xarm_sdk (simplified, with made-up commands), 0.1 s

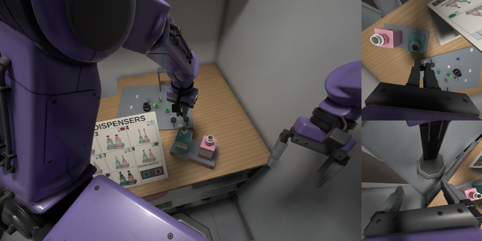R 361 -146 312, -48 0 -88, 0 100 0, 94. L 459 208 217, 1 0 -100, -10 100 0, 14. Base. Head 28 54. Camera 114 33 700, 52 27 -81, 46 -89 0
right.set_servo_cartesian([361.5, -146.4, 311.7, 180.0, -28.6, -180.0])
right.set_gripper_position(850)
left.set_servo_cartesian([459.4, 208.1, 217.0, 179.8, 0.8, -174.4])
left.set_gripper_position(130)
base.move(0.0, 0.0, 0.0)
head.move(27.6, 54.0)

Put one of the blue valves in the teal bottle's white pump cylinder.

right.set_servo_cartesian([361.8, -145.9, 311.7, 180.0, -28.5, -180.0])
left.set_servo_cartesian([423.9, 181.5, 215.9, 180.0, 0.3, -179.4])
left.set_gripper_position(88)
base.move(-0.1, 0.0, 0.0)
